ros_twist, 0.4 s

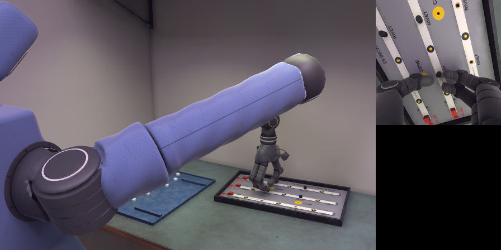R 894 -386 28, 0 0 -100, -91 41 0, 15, tips 0 -20 158, 15 19 160, -15 18 160. Base. Camera -411 -719 635, 86 44 -26, 44 -90 -3

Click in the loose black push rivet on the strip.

twist: {linear: {x: -0.040, y: -0.001, z: 0.001}, angular: {x: 0.00, y: 0.00, z: 0.00}}
gripper: {position: 0.015}
thumb: {thumb_x: 0.000, thumb_y: 0.000, thumb_z: 0.000}
index: {index_x: 0.000, index_y: 0.000, index_z: 0.000}
middle: {middle_x: 0.000, middle_y: 0.000, middle_z: 0.000}
cmd_vel: {linear: {x: 0.000, y: 0.000}, angular: {z: 0.000}}
